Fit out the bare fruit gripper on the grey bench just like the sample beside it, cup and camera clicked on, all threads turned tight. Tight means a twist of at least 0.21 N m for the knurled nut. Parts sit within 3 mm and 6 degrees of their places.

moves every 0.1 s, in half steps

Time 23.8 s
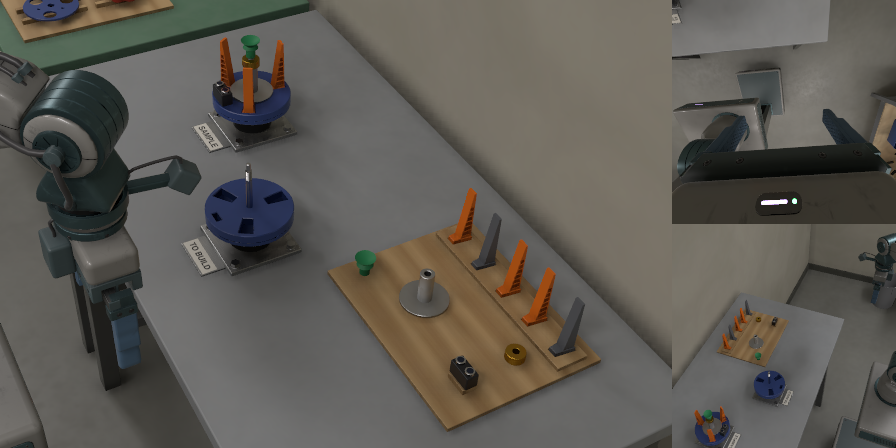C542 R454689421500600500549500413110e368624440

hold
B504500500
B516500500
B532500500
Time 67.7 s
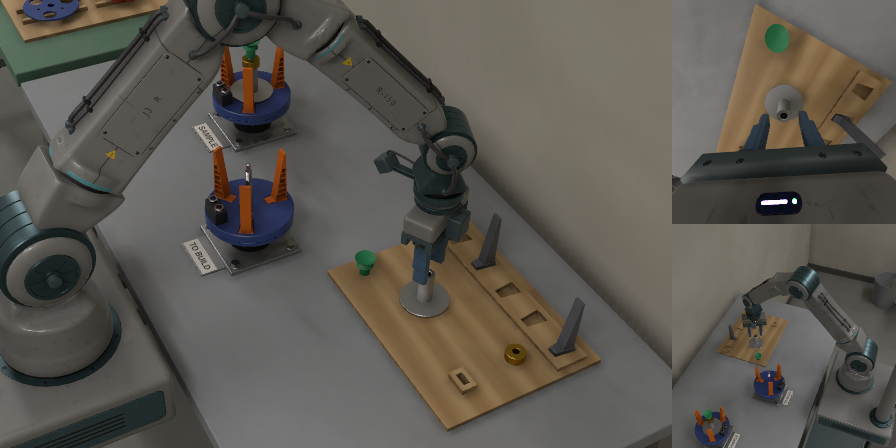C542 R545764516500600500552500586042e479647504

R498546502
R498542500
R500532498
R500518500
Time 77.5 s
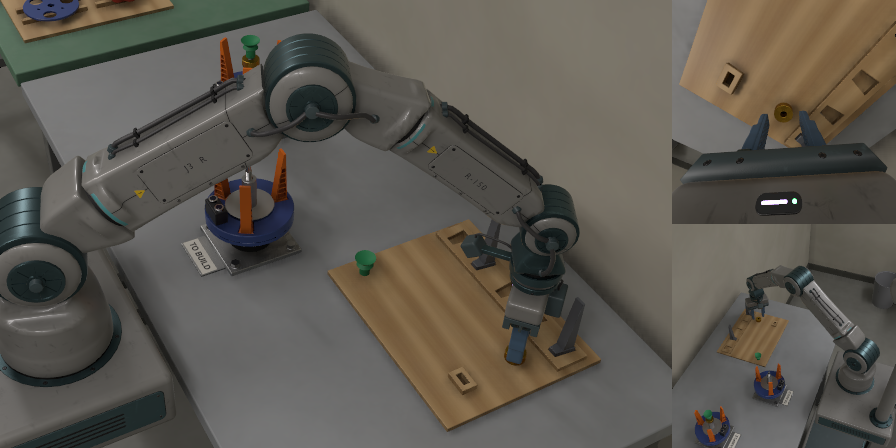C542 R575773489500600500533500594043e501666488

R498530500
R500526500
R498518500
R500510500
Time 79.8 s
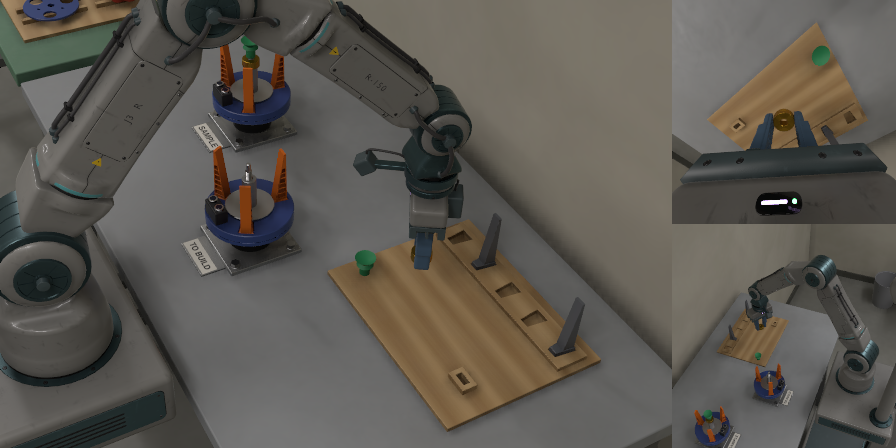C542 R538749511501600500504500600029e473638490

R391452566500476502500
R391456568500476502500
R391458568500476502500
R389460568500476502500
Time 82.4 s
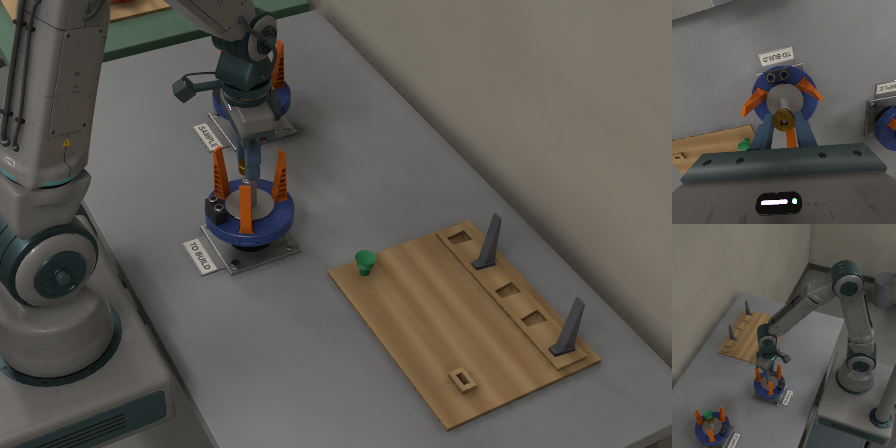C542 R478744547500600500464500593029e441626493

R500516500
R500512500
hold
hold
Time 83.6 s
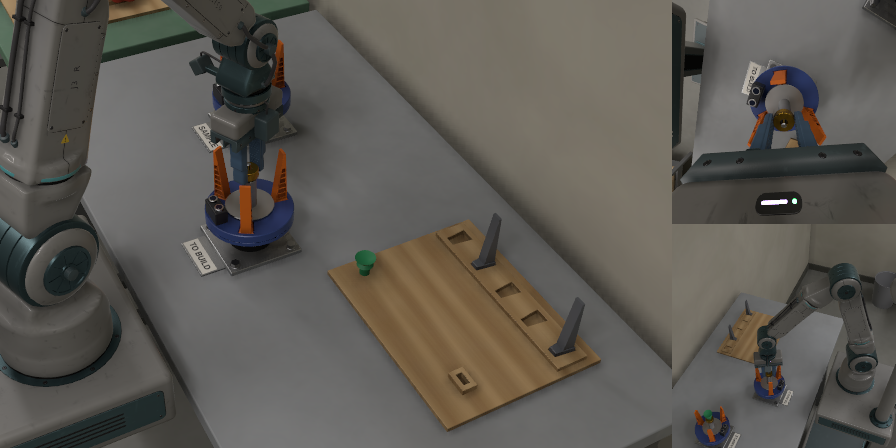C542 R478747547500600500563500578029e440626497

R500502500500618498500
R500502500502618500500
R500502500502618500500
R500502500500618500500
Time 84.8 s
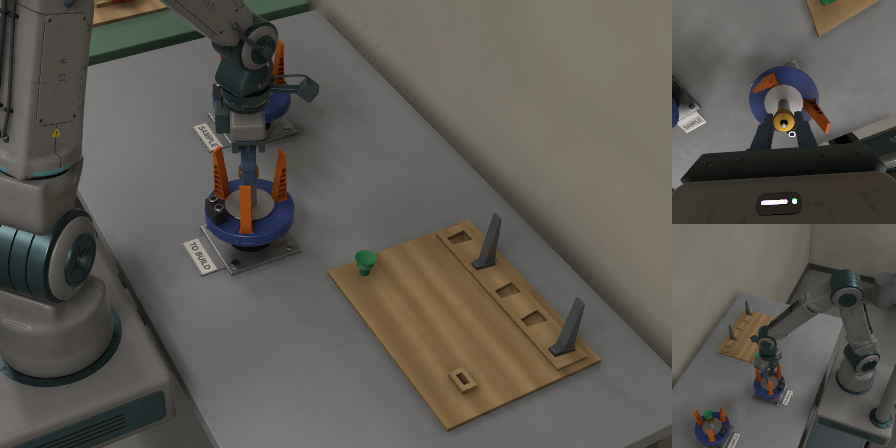C542 R478747547500600500500500400029e434626501

R500500500500618500500
R500500500500618500500
R500500500500618500500
R500500500500616500500
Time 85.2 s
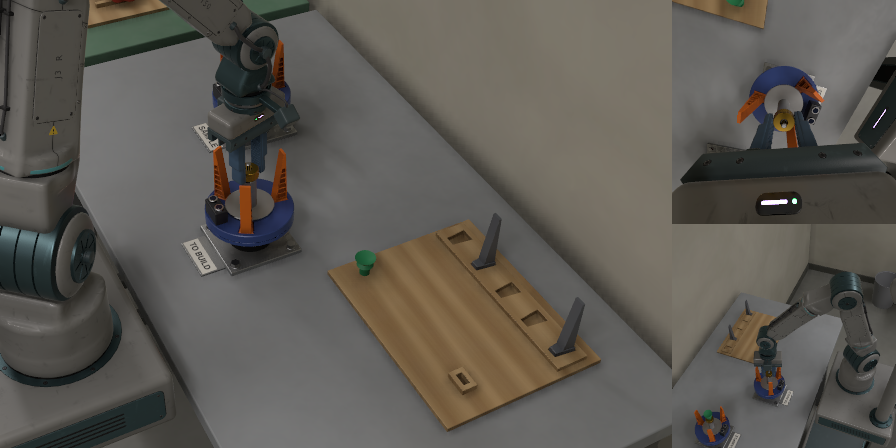C542 R478747547500600500426500432029e432627503

R500500500500616500500e482504517
R500500500500612500500
R500500500500588500500
R500500500500558500500
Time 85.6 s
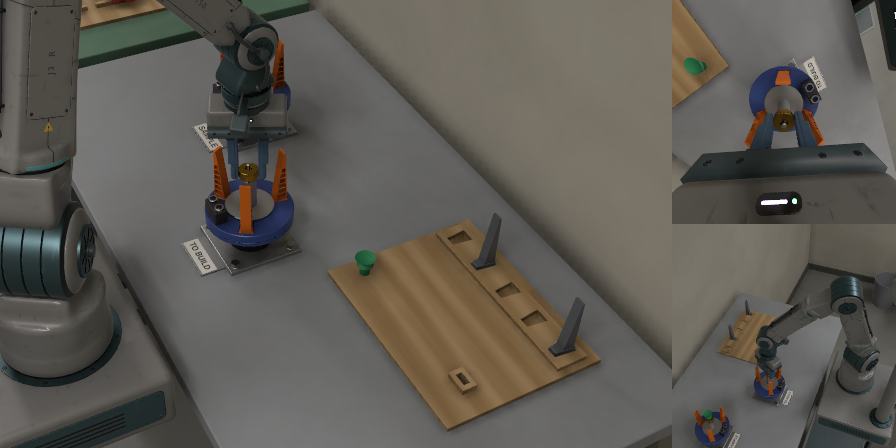C542 R478747547500600500400500500029e429627506

R500500498500528500500
hold
hold
R500500500500500500510
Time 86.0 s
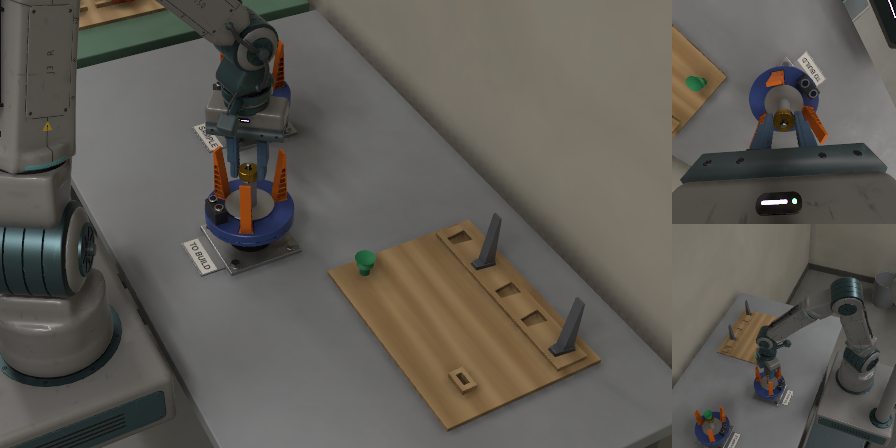C542 R478747547500600500401500513029e428627506

R500500500500500500509
hold
hold
R498500500500496500500
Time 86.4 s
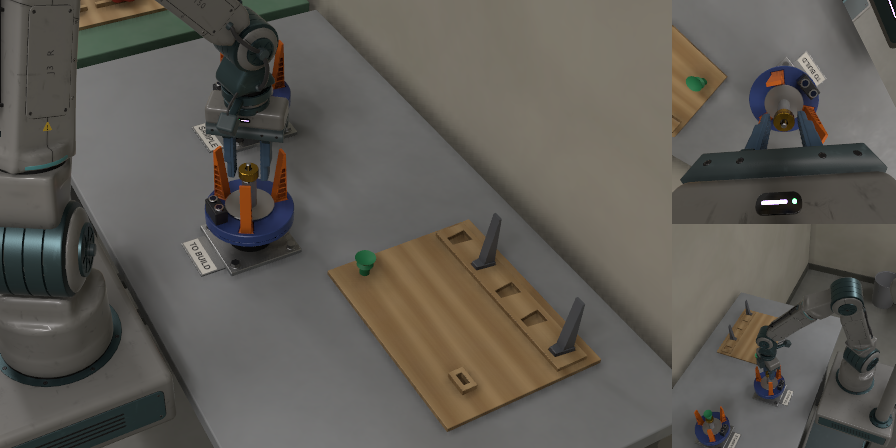C542 R478747547500600500401500513038e428627507

R500500500500484500500
R500500498500464500500
R500500498500430500500
R500500498500400500500
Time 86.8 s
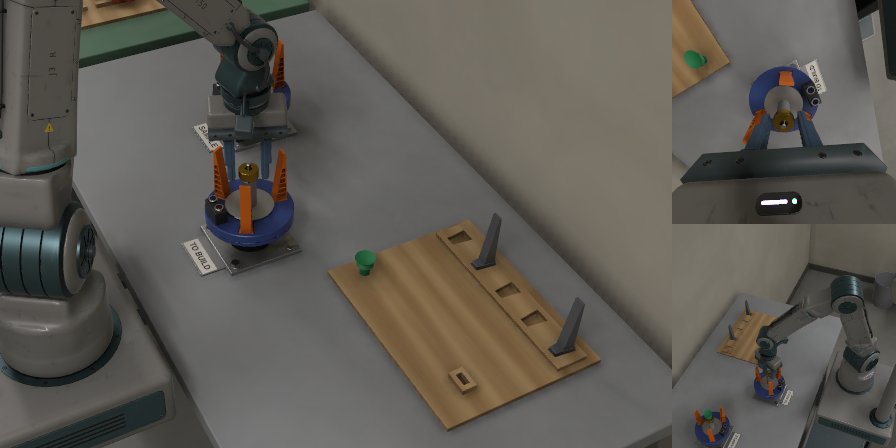C542 R478747546500600500402500478038e429627505

R500500500500386500500
R502500500500382500500
R500498500500382500500
R500498500500382500500
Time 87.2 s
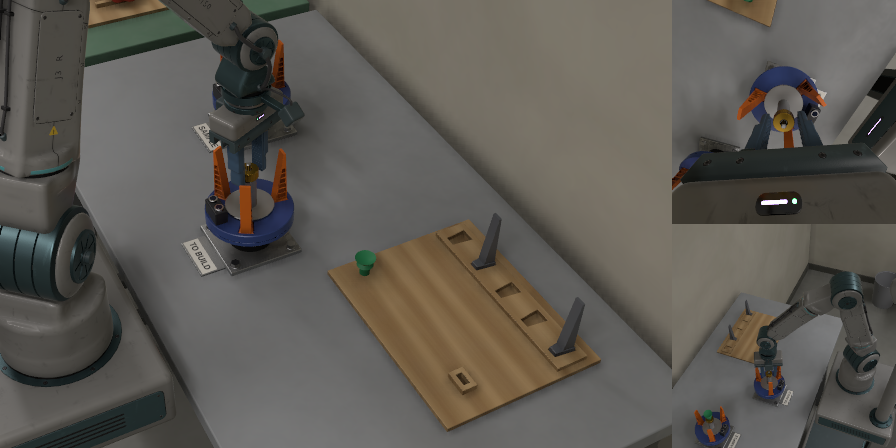C542 R478747547500600500450500413038e432627503

R500500500500382500500
R500500500500380500500
R500500500500380500500
R500500500500382500500
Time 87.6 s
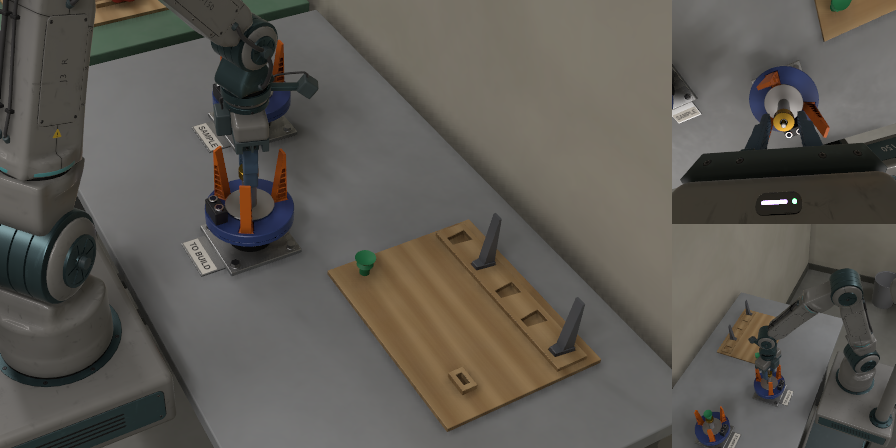C542 R478747547500600500531500405038e435626500

R500500500498382500500
R500500500498382500500
R500500500500382500500
R500500500500382502500
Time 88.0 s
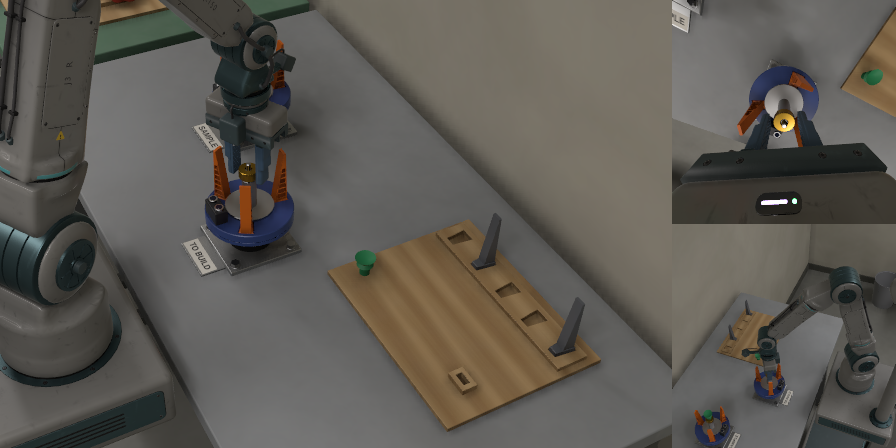C542 R478747547500600500591500459038e437626499

R500500498500380500500
R500500500500380500500
R500500500500382500500
R500500500500382500500
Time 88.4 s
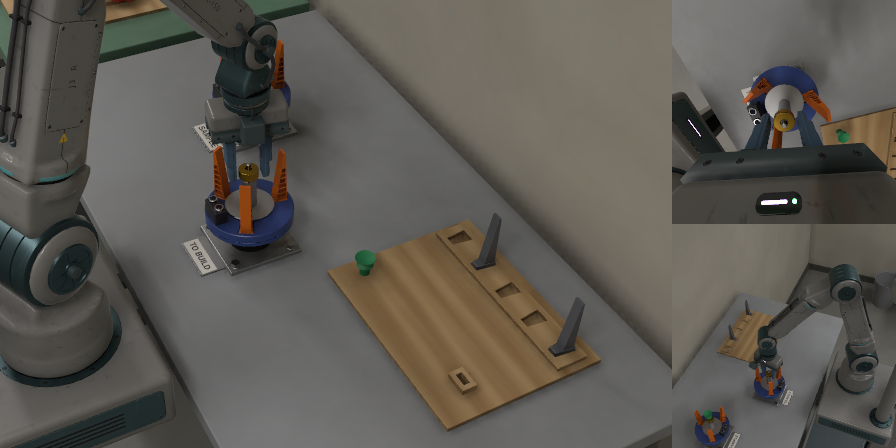C542 R478747547500600500592500540038e439626497

R500500498500382500500e503500496
R500498498500382500500
R500500500500380500500
R500500500500382500500
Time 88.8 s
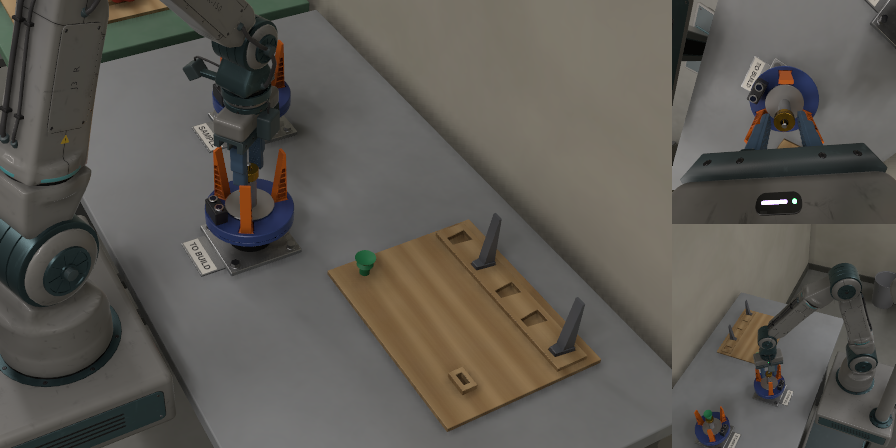C542 R478747547500600500532500595038e440626496

R500500500500390500500
R500500500500404500500
R500500500500426500500
R500500500500448500500
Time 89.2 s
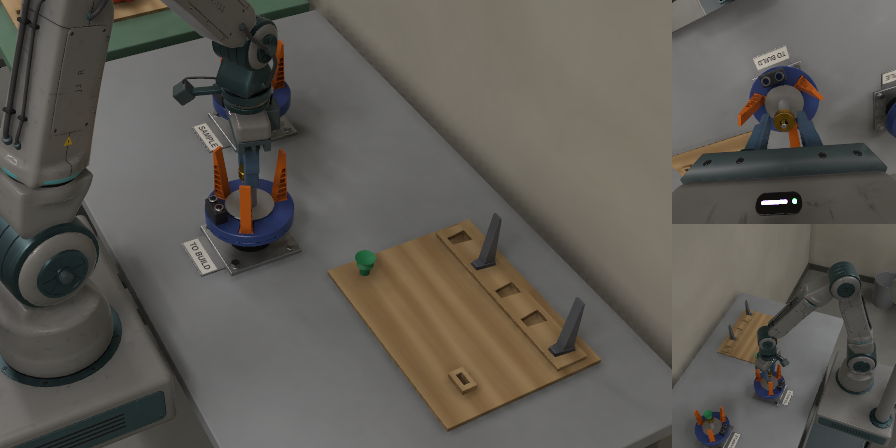C542 R478747547500600500471500596038e442626495

R500500500500472500500
R500500500
hold
R500500500500500500462
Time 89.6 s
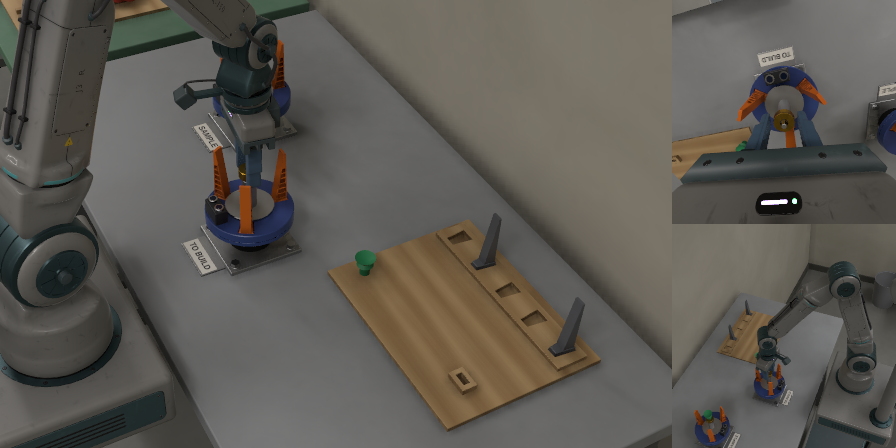C542 R478747547500600500463500593038e442626495

hold
R500500500
hold
R500500498500504500500
R500500498500518500500
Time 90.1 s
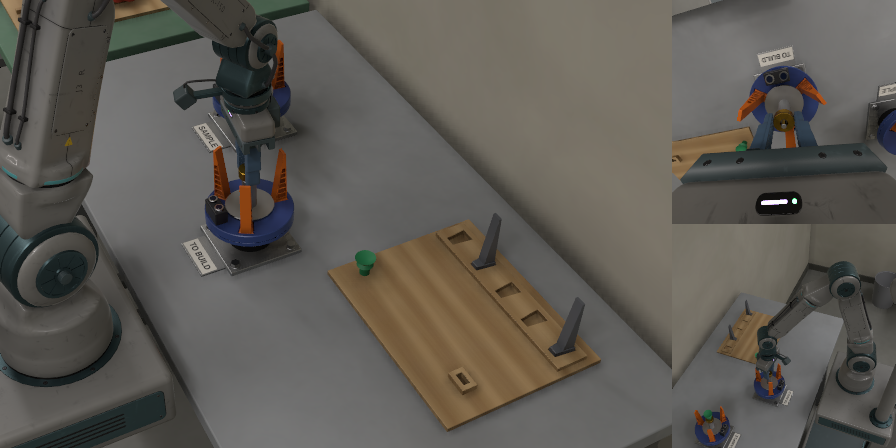C542 R478747547500600500464500593029e442626495

R500500498500536500500
R500500500500568500500
R500500500500598500500
R500500500500614500500
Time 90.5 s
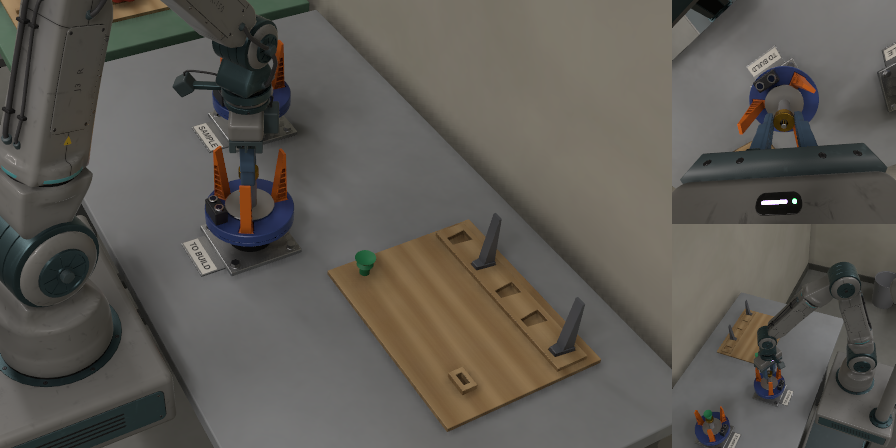C542 R478747547500600500507500600029e441626496

R500500498500616500500
R500500498500616500500
R500500498500618500500
R500500498500618500500
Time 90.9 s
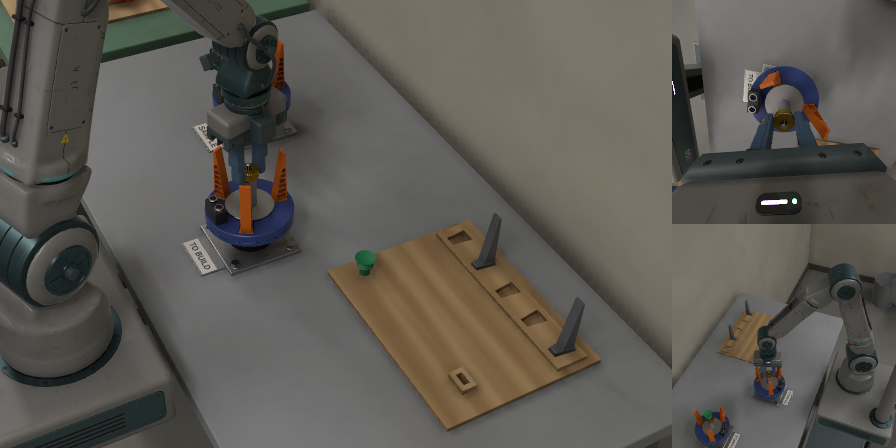C542 R478747547500600500578500563029e440626497

R500500498500618500500
R500500498500616500500
R500500498500616500500e486500511
R500500498500616500500
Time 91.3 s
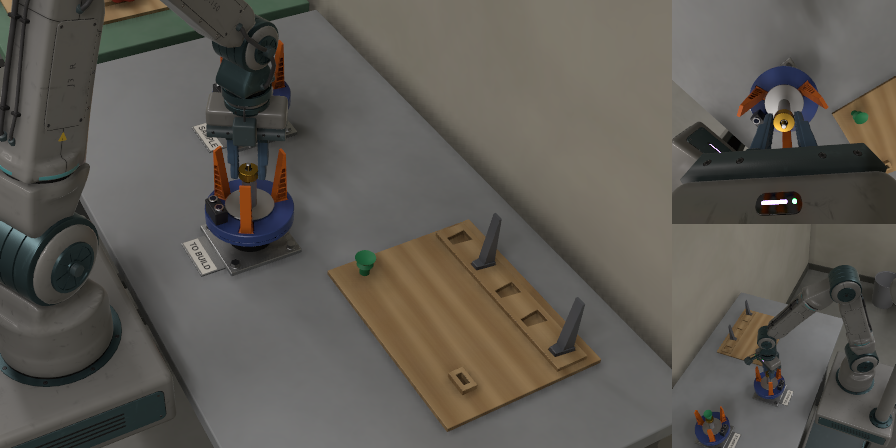C542 R478747547500600500599500486029e438626498

R500500498498618500500
R500500498500618500500
R500500498500616500500
R500500498500616500500
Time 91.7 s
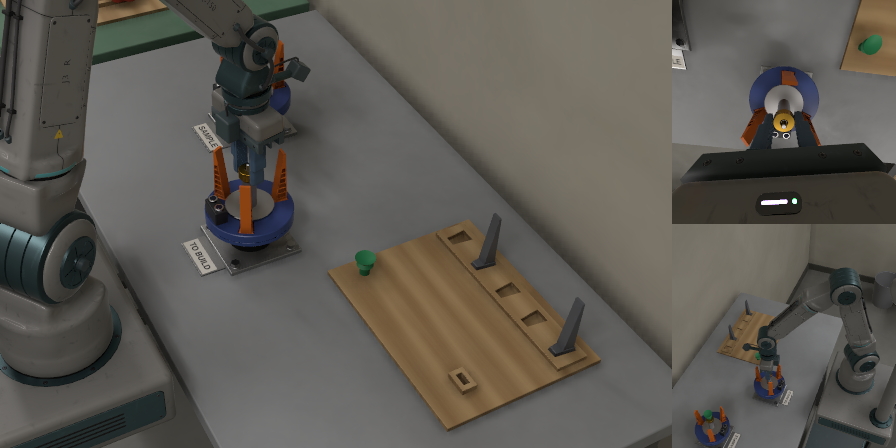C542 R478747547500600500557500418029e436626500

R500500500500618500500
R500500500500618500500
R500500500500616500500
R500500500500616500500
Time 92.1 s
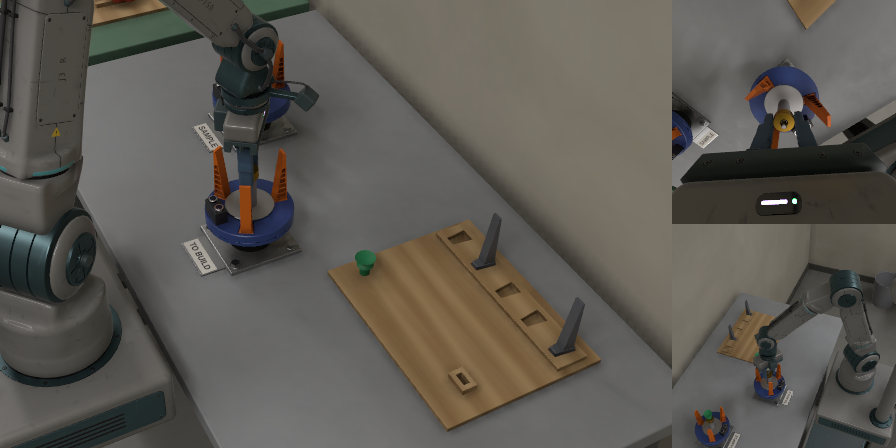C542 R478747547500600500479500402029e434627502

R500500500500616500500
R500498500500618500500e483502515
R500498500500618500500
R500498500500618500500
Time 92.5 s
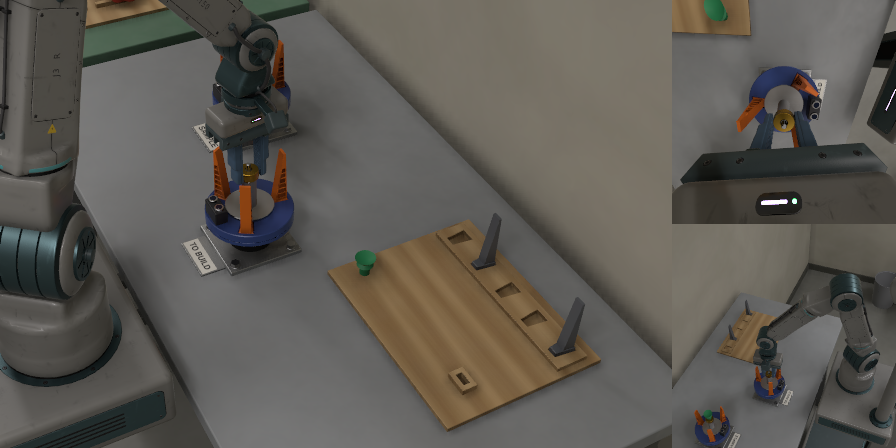C542 R478747547500600500414500449029e431627505

R500498500500612500500
R500498500500586500500
R500498500500556500500
R500498500500528500500
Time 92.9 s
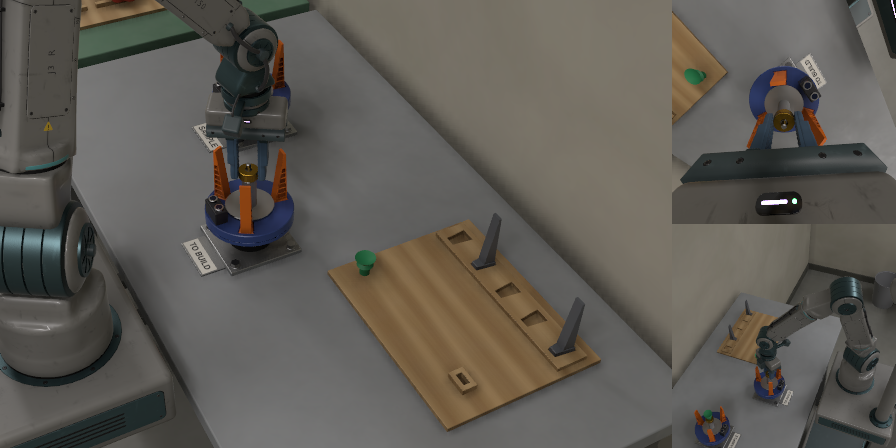C542 R478747547500600500400500508029e429627507

hold
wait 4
R500496500
hold
hold
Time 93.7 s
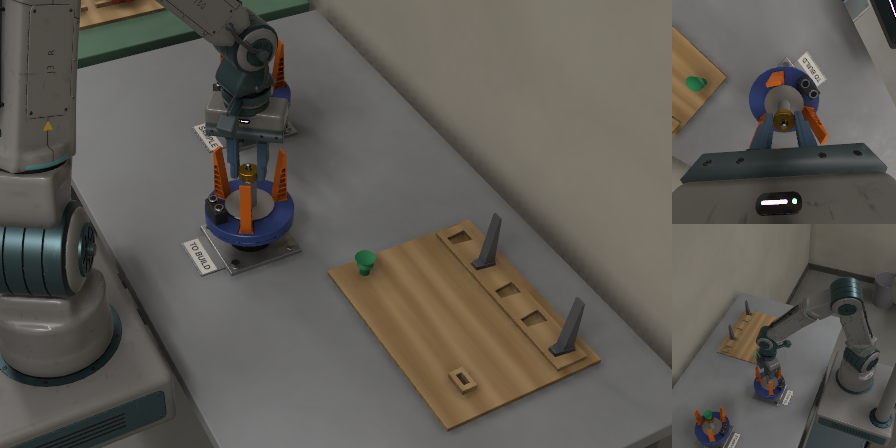C542 R478747547500600500401500513029e428627507

R500496500500500500510
R500496500500500500509
hold
hold
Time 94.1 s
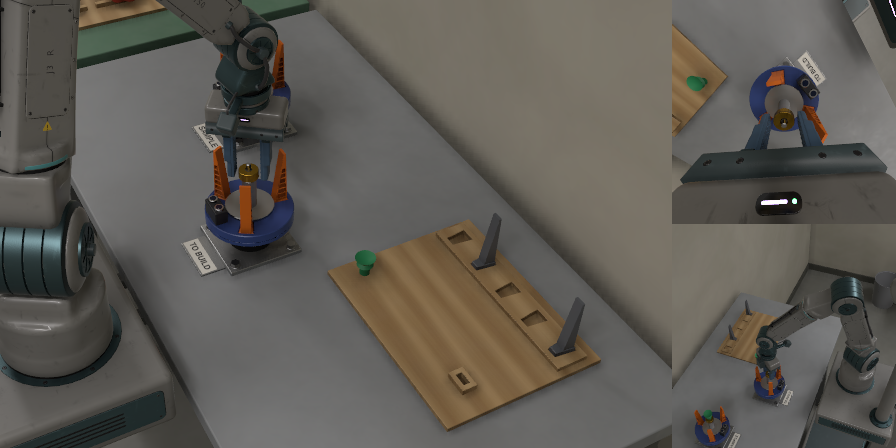C542 R478747547500600500401500513038e428627506

R498502500500492500500
R498502498500476500500
R500500498500448500500
R502500498500414500500
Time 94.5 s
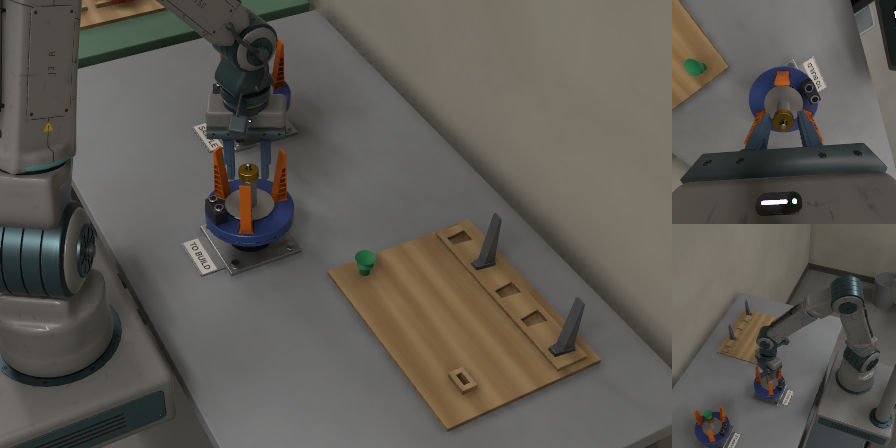C542 R478747546500600500401500488038e429627506

R500500500500390500500
R500500500500382500500
R500500500500382500500
R500500500500382500500
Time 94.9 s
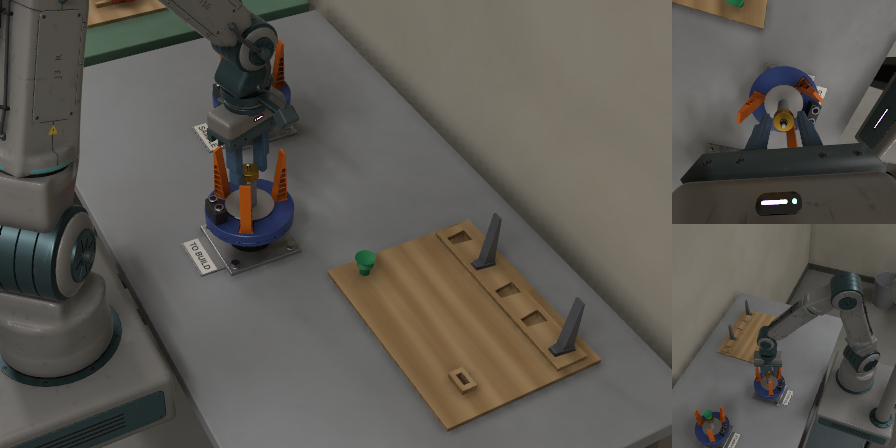C542 R478747547500600500441500419038e432627503

R500500500500382500500
R500498500500382500500
R500500500498382500500
R500500500498380500500
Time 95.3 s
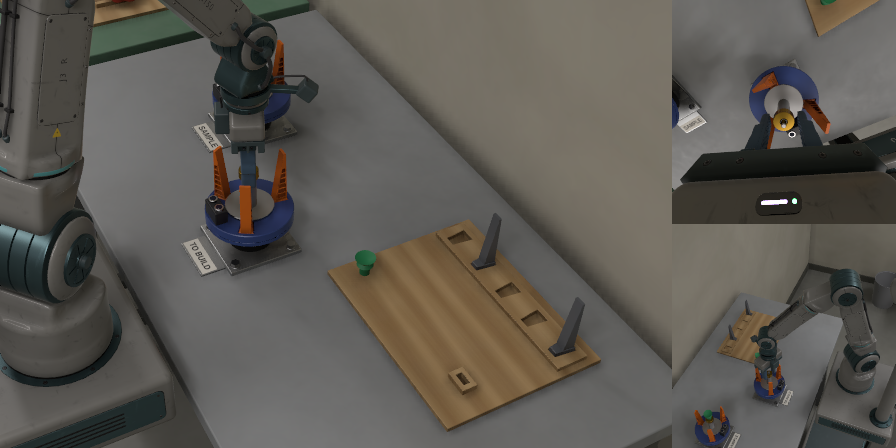C542 R478747547501600500520500402038e435626501

R500500500500380502500
R500498500500382502500
R500500498500382500500
R500500500500382500500
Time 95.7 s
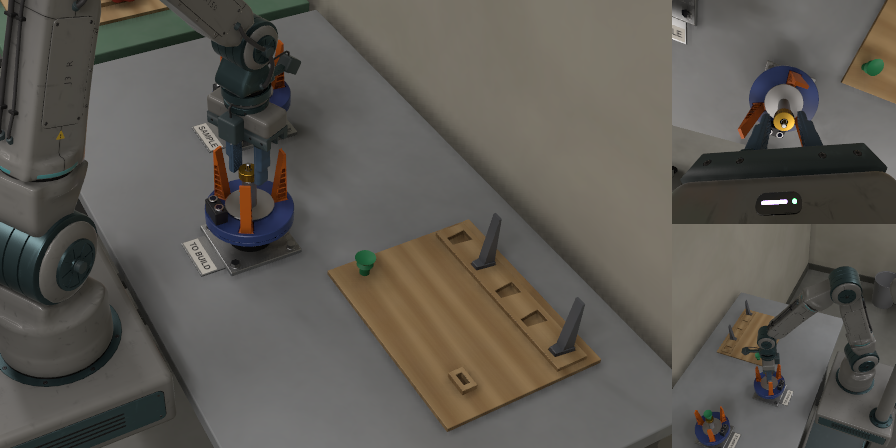C542 R478747546500600500586500450038e437626499

R500500500500382500500
R502500500500382500500
R500500498500380500500e503500496
R500500500500380500500
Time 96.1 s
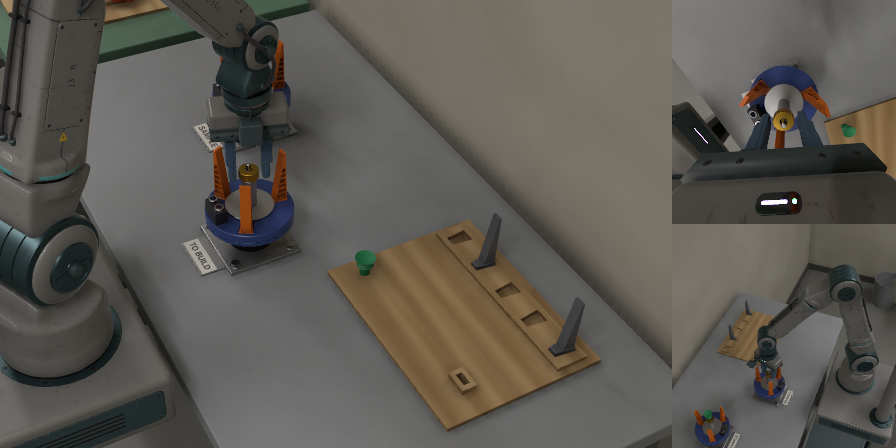C542 R478747546500600500595500530038e439626498

R498500500500382500500
R500500500500382500500
R500500498500382500500
R500500500500382500500
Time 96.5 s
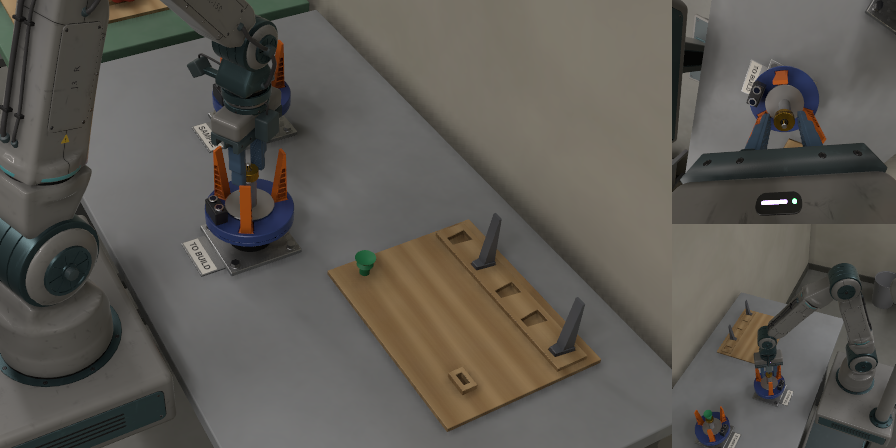C542 R478747547500600500542500591038e440626497

R500500500500386500500
R500500500500394500500
R500500500500414500500
R500500500500436500500
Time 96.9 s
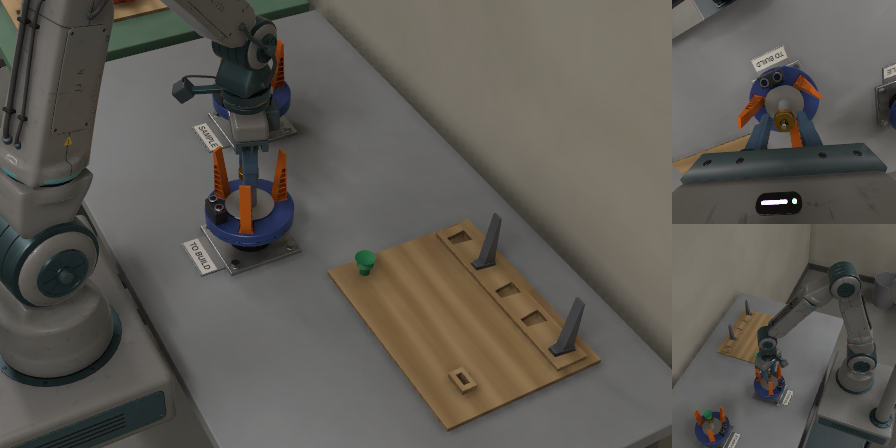C542 R478747547500600500475500597038e442626495

R500498500500460500500
hold
hold
hold
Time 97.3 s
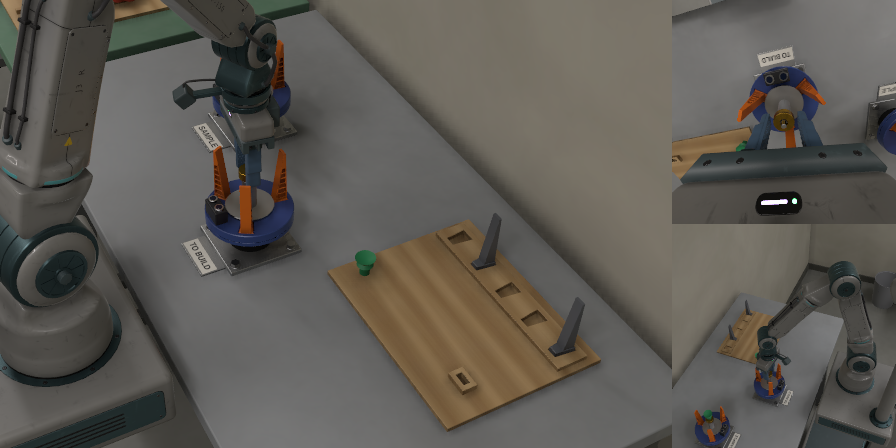C542 R478747547500600500463500593038e442626495

R502500498500500500462
hold
hold
R500500500
R500502500500510500500
